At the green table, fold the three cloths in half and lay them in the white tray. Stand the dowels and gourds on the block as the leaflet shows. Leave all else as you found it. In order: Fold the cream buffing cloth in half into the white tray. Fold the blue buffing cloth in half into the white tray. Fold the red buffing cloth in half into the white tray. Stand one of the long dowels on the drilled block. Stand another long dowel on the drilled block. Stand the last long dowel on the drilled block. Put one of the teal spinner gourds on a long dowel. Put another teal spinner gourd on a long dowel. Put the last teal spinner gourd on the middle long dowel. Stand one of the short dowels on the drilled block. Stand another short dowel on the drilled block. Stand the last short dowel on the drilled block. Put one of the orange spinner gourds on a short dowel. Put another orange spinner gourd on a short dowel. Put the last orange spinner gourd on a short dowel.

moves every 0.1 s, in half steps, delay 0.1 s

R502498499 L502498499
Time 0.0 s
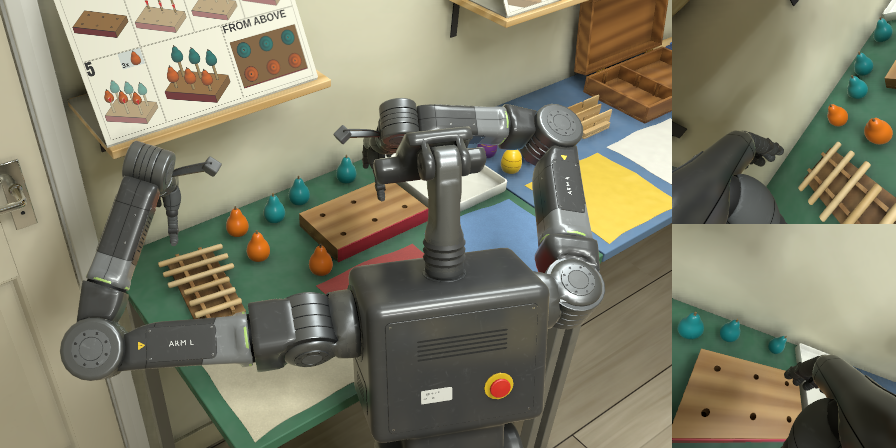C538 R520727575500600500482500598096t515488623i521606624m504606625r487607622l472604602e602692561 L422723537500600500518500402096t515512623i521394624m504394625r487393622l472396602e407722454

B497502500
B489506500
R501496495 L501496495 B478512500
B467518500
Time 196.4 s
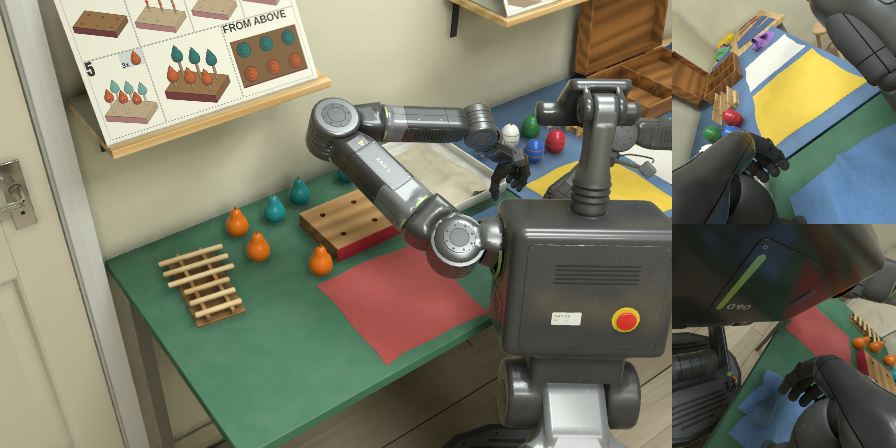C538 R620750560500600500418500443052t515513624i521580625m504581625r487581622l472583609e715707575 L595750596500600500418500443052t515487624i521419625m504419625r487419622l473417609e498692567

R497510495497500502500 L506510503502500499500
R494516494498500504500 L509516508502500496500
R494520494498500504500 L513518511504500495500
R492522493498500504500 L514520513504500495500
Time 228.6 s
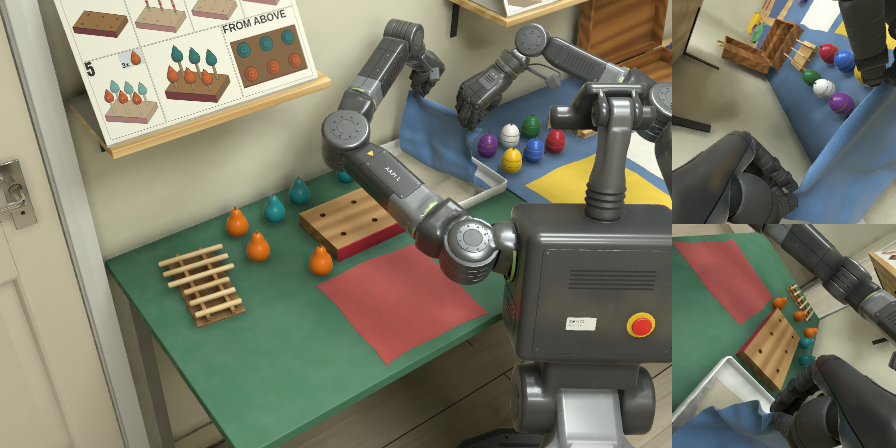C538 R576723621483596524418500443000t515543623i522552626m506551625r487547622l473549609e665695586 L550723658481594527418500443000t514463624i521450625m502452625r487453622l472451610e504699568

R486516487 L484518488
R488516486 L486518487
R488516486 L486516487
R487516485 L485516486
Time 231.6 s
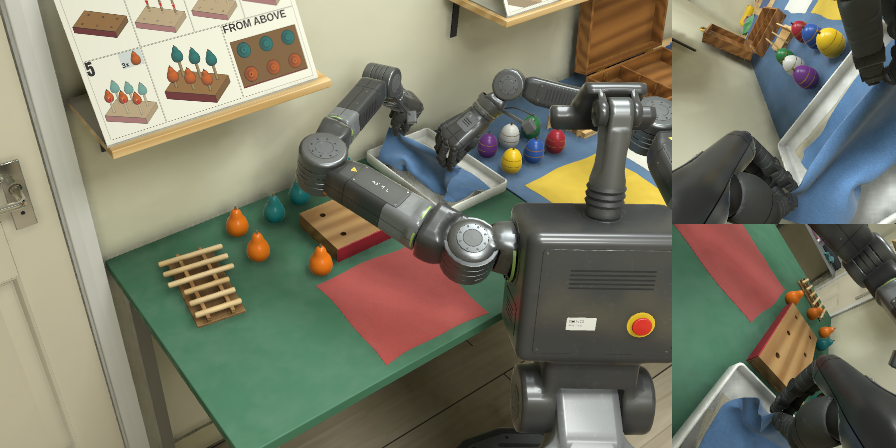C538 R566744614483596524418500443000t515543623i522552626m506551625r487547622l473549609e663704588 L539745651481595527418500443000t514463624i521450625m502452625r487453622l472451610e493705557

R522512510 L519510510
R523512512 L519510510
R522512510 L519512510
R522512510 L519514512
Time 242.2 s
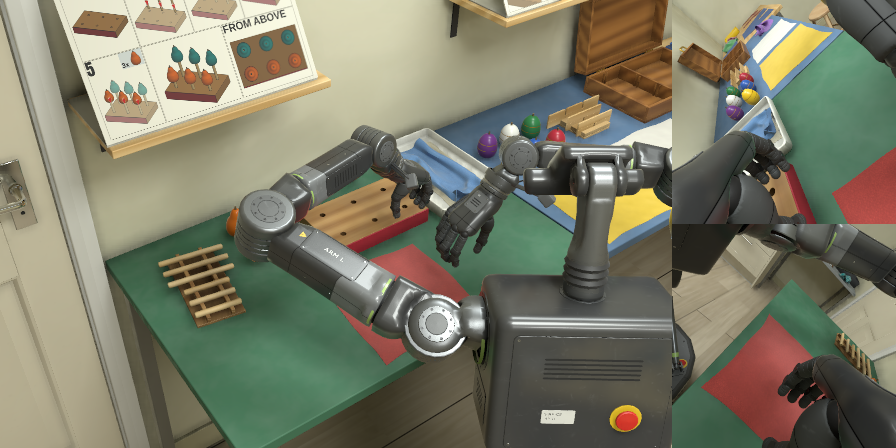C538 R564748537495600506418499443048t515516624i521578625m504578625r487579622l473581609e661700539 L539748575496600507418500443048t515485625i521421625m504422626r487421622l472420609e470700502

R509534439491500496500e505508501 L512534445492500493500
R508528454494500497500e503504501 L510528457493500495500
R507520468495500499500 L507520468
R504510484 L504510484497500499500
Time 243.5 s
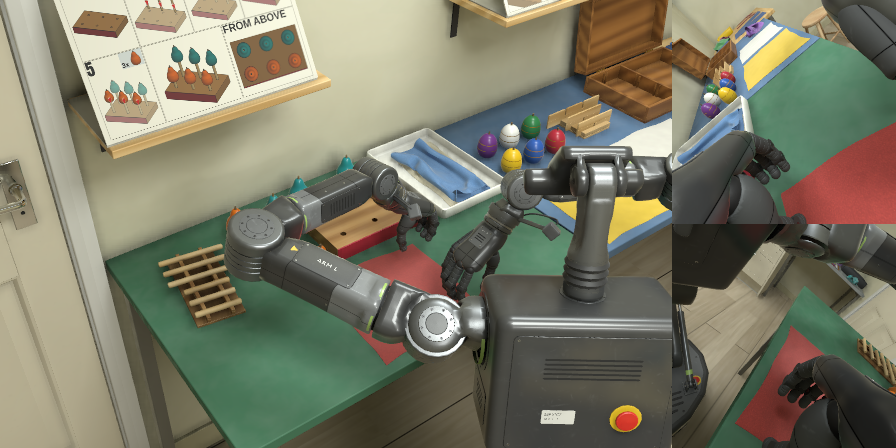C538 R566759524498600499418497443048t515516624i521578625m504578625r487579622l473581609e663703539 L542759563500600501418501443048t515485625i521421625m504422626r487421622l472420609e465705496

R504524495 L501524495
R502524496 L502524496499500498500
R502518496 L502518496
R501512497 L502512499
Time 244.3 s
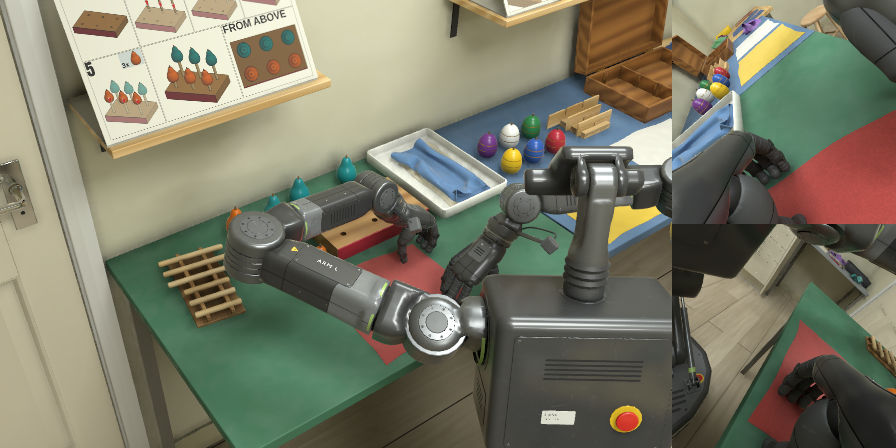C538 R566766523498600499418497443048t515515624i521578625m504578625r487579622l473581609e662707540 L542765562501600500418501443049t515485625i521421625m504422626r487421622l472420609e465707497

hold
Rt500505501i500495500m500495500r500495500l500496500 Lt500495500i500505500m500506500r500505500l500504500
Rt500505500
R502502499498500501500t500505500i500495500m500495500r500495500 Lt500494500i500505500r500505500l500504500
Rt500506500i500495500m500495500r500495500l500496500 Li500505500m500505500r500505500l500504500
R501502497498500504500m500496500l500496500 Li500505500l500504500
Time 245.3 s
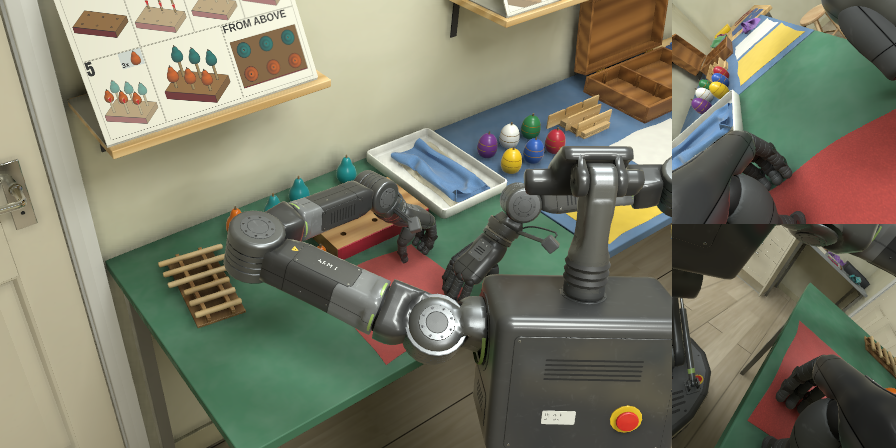C538 R567765523497600498418497443038t515517625i521570625m504570625r487570622l473573609e663707540 L542766562501600500418500443031t515478624i521433624m504432625r487432622l472431609e465707497

Rt502533490i499486496m500492497 L501498497t499513504i500492503m500495502r500496500l501496500
Rt503530490i499487496m500493498
Rt499489504i500508502m500504502 Li500488503
Rt498478507i501513503 Li500490502
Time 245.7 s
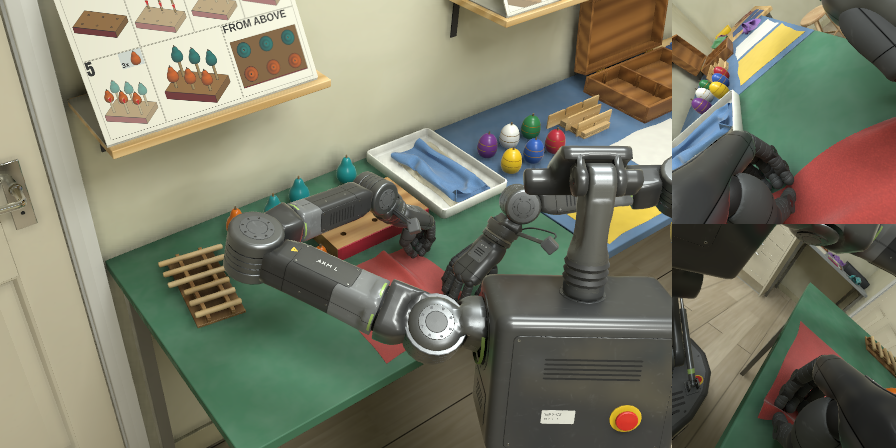C538 R566766523497600498418496443001t516544618i520558622m504562623r487570622l473572609e662707540 L542766562501600500418501443015t516466622i521439624m504434625r487432622l473430609e465707497

Rt498475507i501513503 Lt500505501i500493501
Rt499487503i501507502 Lt500505501i500499500
Rt500490501i500500501m500501500 Lt500505501i500501500
Rt500491501i500498500 Lt500506501i500502500
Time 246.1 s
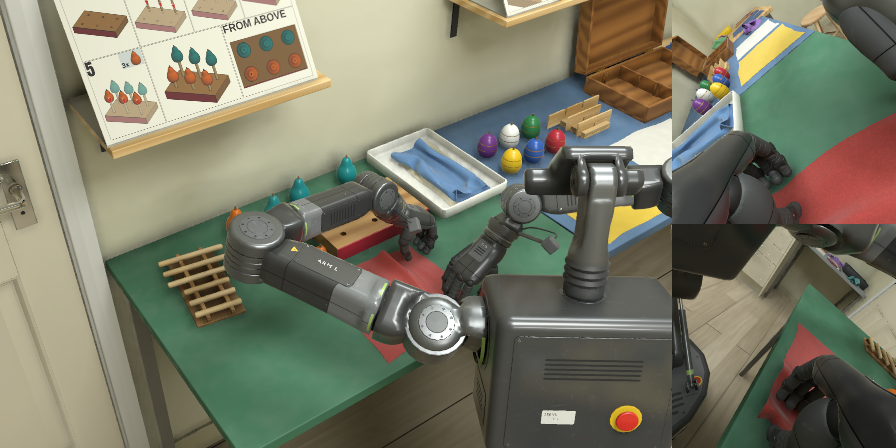C538 R566765523496600497418496443028t515528624i521572626m504569625r487570622l473572609e663707540 L542766562501600500418501443028t515473624i521429626m504431626r487430622l473429609e465707497

R502498499t500491501 L502498499
Rt500492501 Lt500506501
Rt500493501 Lt500506501
Rt500496500
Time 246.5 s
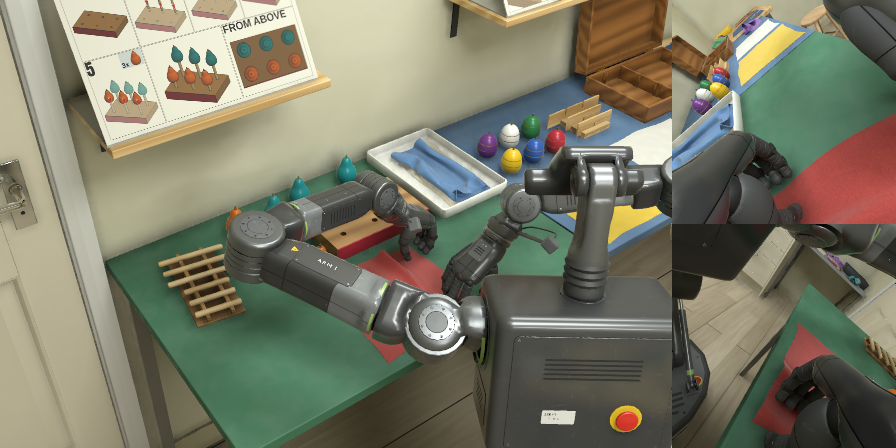C538 R566765523497600497418496443033t515522625i521570626m504569625r487570622l473572609e662707540 L542766562501600500418501443029t515475624i521431626m504430626r487430622l473429609e465707497

Rt500497500
Rt500499500
Ri500498500m500499500r500499500l500499500 Lt500503501i500502500m500502500r500502500l500501500
Rt500506500i500494500m500495500r500495500l500495500 Lt500496500i500506500m500506500r500506500l500505500
Rt500507500r500495500 Lt500495500
Ri500494500m500495500r500495500l500495500 Lt500494500i500506500m500506500r500506500l500505500
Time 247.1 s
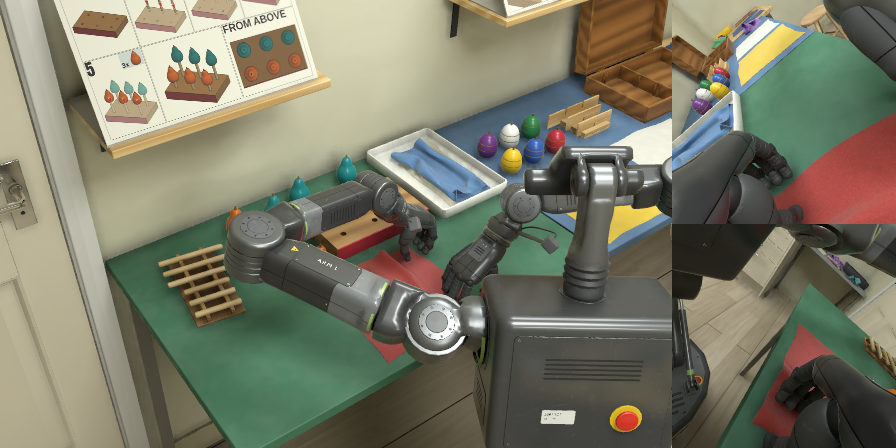C538 R566765523497600498418496443033t515520625i521568626m504568625r487569622l473571609e662707540 L542765562501600500418501443028t515476625i521433626m504432626r487432622l473430609e465707497

Rt500507500i500494500m500495500r500495500l500495500 Lt500494500i500506500m500506500r500506500l500505500
Rt500507500i500494500m500495500r500495500l500495500 Lt500493500i500506500m500506500r500506500l500505500
Rt500507500i500494500m500495500r500495500l500494500 Lt500492499i500506499m500506499r500506500l500506500
Rt500508499i500493500m500495500r500495500l500494500 Lt500496499i500507500m500506500r500506500l500506500
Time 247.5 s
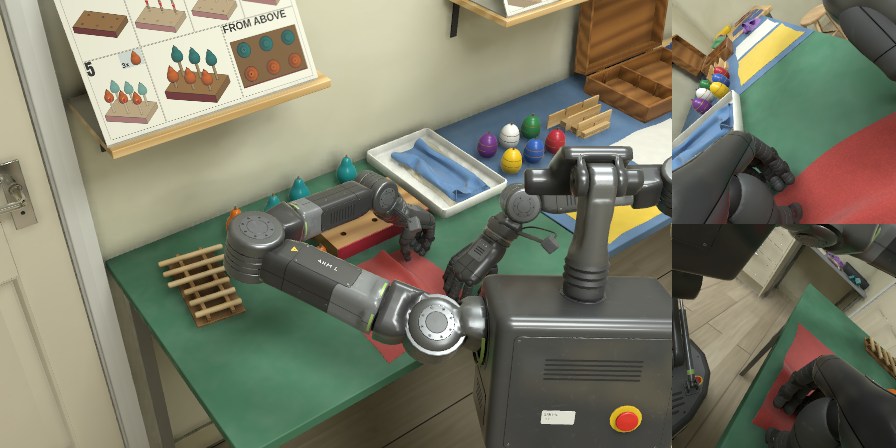C538 R566765523497600498418496443019t515526625i521560626m504561626r487562622l473564610e662707540 L542765562501600500418501443018t515473625i521440626m504440626r487440622l473437609e465707497

Rt500508499i500493500m500495500r500495500l500494500 Li500506500m500506500r500506500l500506500
Rt500508499i500493499m500495500r500495500l500494500 Li500505500m500505500r500506499l500506500
Rt500506500i500492498m500494500r500495500l500494500 Li500507499m500506500r500506499l500506500
Rt500506500m500494500r500494500l500494500 Li500507499m500506500r500506500l500506500
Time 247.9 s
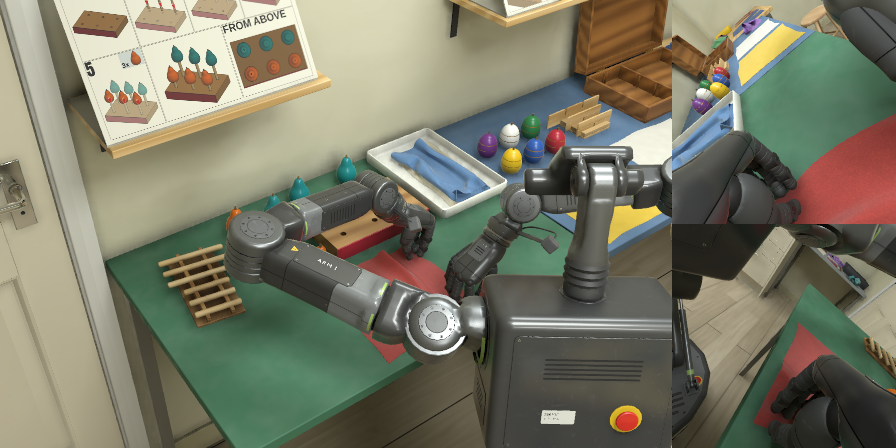C538 R566765523497600498418496443005t515534625i521554626m504555626r487556622l473557610e662707540 L542765562501600500418501443009t515470625i521446626m504447626r487447622l472444610e465707497

Rt500507500m500494500r500494500l500494500 Lt500496499i500505498m500502499l500505500
Rt500508499m500494499r500494500 Lt502480494i499509496m501506496
Rt500509499 Lt504467487i498514493m501509494
Rt500509499m500497499 Lt505463481i498516491m501511494
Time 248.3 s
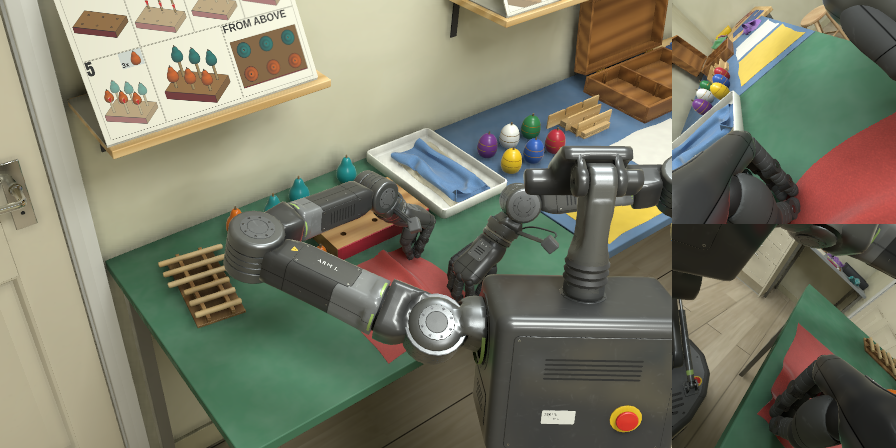C538 R566765522497600498418496443000t515538626i521549625m504551627r487549622l472550610e662707540 L542766562501600500418501443000t515466624i520456623m504451625r487453622l472450610e465707497

Rt501513495i499496498m500495497 Lt505465482
Rt503528487i498487494m501491495 Li497519490m501510495
Rt505542478i497478489m502486492
Rt506540478i497477488 Lt506471484i497521489m501509496
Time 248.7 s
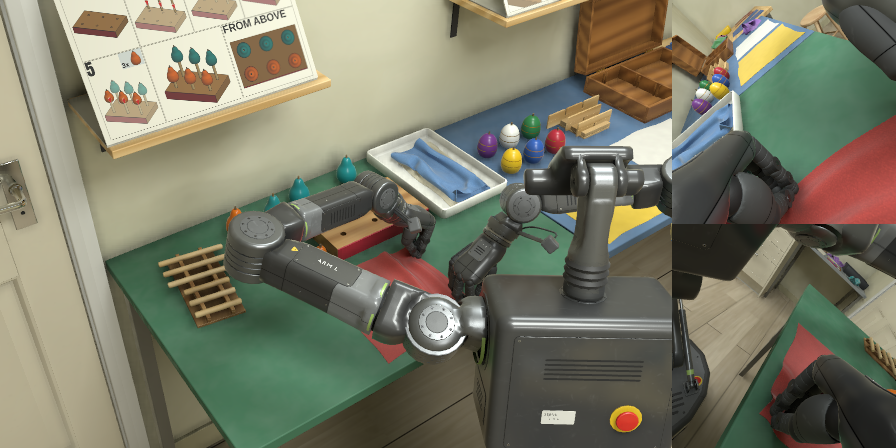C538 R566765523497600498418496443000t514543625i522550625m504548625r487547622l473549610e662707540 L542766562501600500418501443000t514456621i521452625m504454624r487453622l472451610e465707497

Ri496476488 Lm502508496
Rt507535480
Rt507534480 Lm500509495
hold
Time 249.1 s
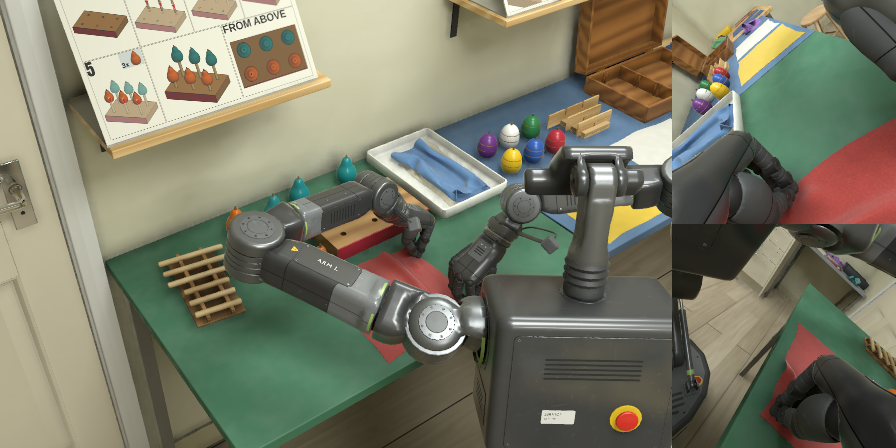C538 R566765523497600497418496443000t513549623i522550625m503547625r487547622l473549610e662707540 L542765562501600500418501443000t515456622i521452625m506454624r487453622l472451610e465707497

Li497522488
Lt506470483
hold
hold
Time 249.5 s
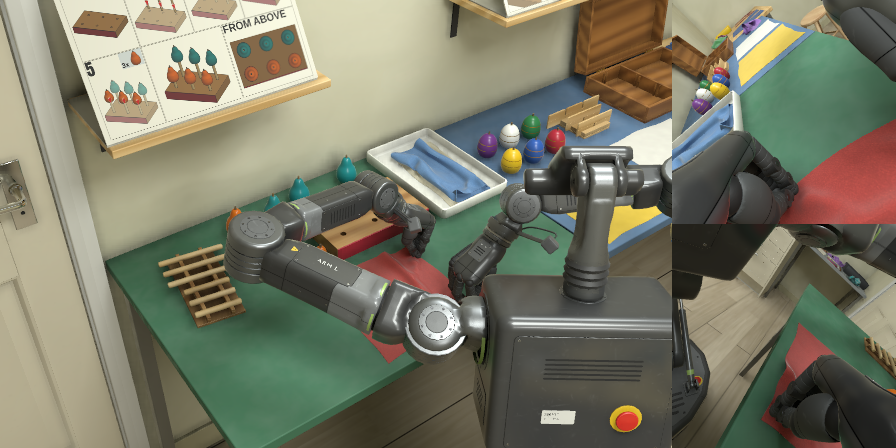C538 R566765523497600498418496443000t513549623i522549625m503547625r487547622l473549610e662707540 L542765562501600500418501443000t513456621i521453625m503455624r487453622l472451610e465707497

hold
hold
hold
Lt506472484
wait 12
R502492499 L502492499
R502486499 L502486499
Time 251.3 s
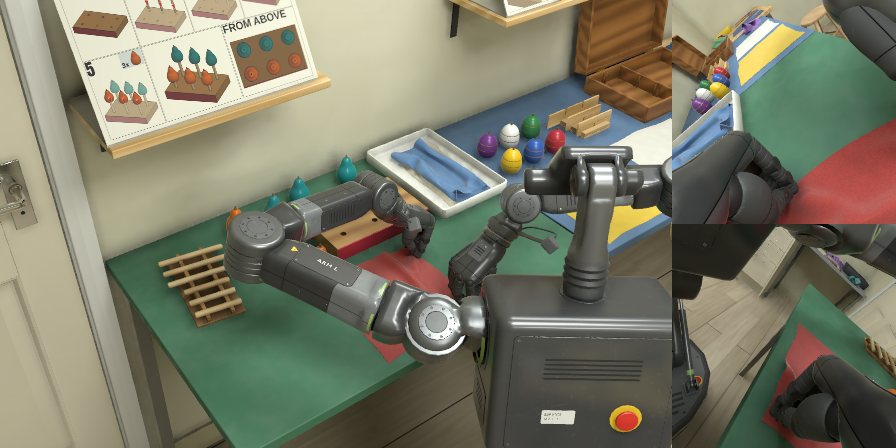C538 R566765523497600498418496443000t513549623i522549625m503547625r487547622l473549610e663707540 L542766562501600500418501443000t514454621i521452625m503456623r487453622l472451610e465707497

R502482499 L502480499
R503480498 L502478496
R503478498 L501478497
R503478498t502494501i499501500m501504500r500504500l500502500 L501480497
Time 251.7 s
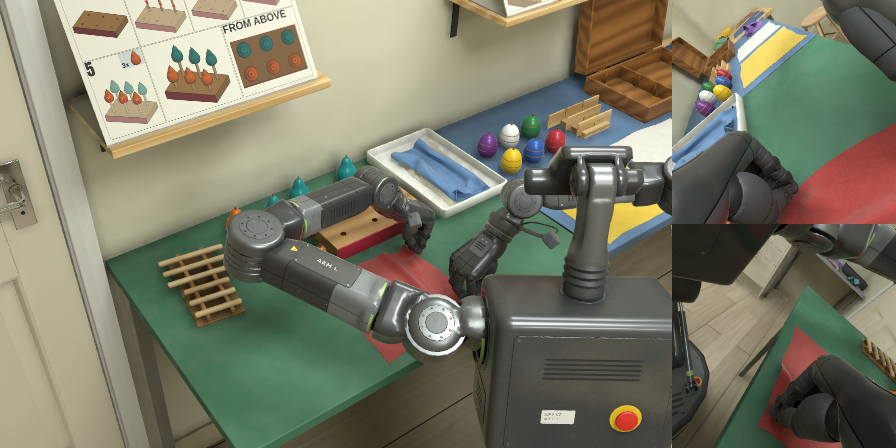C538 R566762523497600498418496443000t513549623i522549625m503547625r487547622l473549610e663706540 L542762562501600500418501443000t514454621i521451625m503456624r487453622l472451610e465706496

Rt501493501i500502501m501504501l500503500 L502486499
hold
R501498497t500501499i500496499m500501501
Rt500500499i500497499m500501501
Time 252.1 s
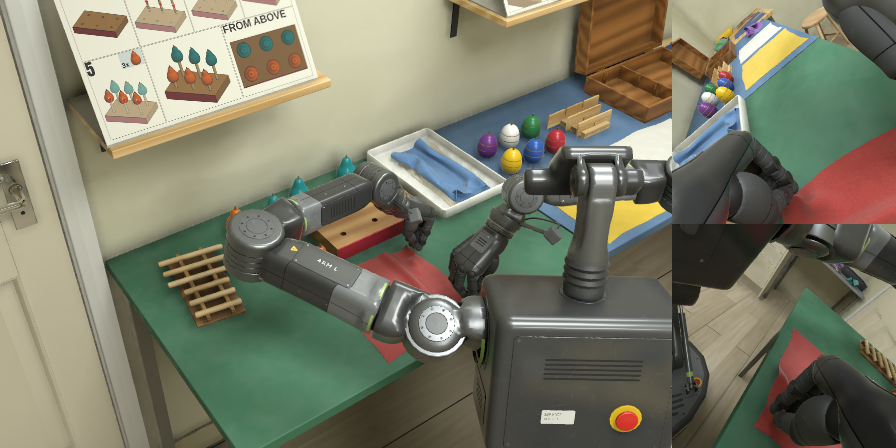C538 R567760523497600498418496443000t514544624i522552626m504549625r487551622l473552610e663705539 L542760562501600500418501443000t514454621i521451625m503456624r487453622l472451610e465705496

Rt500500499i500499499m500501500 Lt505477488i498516492m501502497r500496500l500496500
Rt500499499 Lt503484491i499512494m501500498
R502498499m499502500 Lt502491495i500508496m501498499
Rt500503499m499501500 Lt501498498i499505498m500498501
Ri501502501 Lt499509502i497496502m500498502
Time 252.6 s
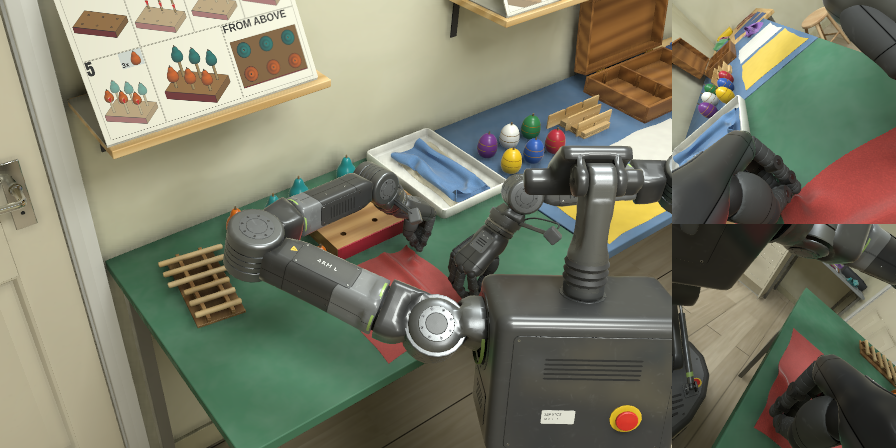C538 R566760523497600498418496443000t513542623i522549625m503550625r487551622l473552610e663705539 L542760562501600500418501443000t515450619i525455623m504453623r487450622l472447610e465705496

R502496499t501500500i501506502m500503501r500504500l499504500 L501494497t499510503i498496502m500498502
R503494501t501484501i503521504m499515502r499516501l498513502 L501488497t499509502i499498501
R503490501502500499500t501469501i501531502m499530502r500527501l499528501 L501480495
R502486503t501468500i500527500m500526500r500528500 L500474493i501499500m499497501
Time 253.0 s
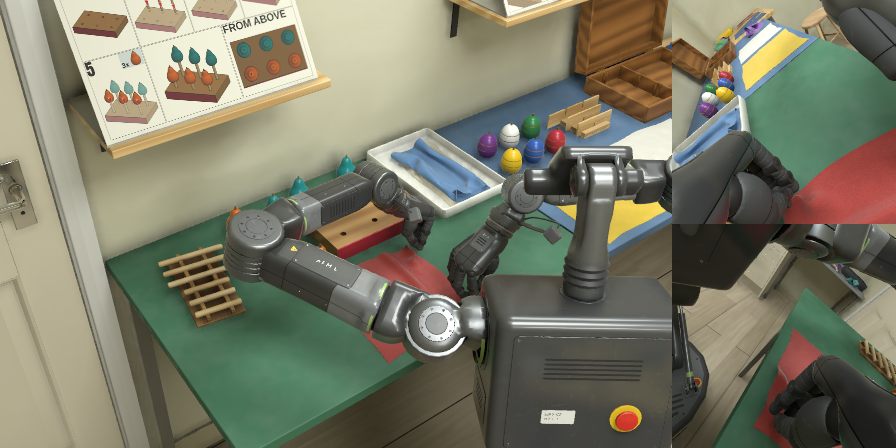C538 R567760523497600497418496443000t513540623i523555627m502555626r487556622l472557610e663705539 L542759562501600500418501443000t514454620i523450626m504453624r487449622l472447610e465705496

R503486505502500499500i499519497m502516498r501518499l500517499 L500470493501500502500t499508502m499496502
R503486505502500499500i498510497m502509498r501510499l501511498 L500468493i501498501
R504486507502502496500t500497500 L500468493t498507501
R504486507i499502500e494484497 L500468493
